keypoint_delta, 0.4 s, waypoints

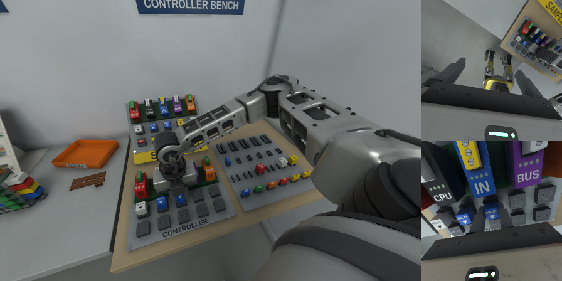R -98 437 263, 0 100 0, 95 0 30, 27. L -331 0 76, 0 100 0, 81 0 58, 110. Base. Head -36 38. Camera 472, 0 62 78, 100 0 0

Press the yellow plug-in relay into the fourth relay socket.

R500494501488500496512500503 L500500500 B500500500
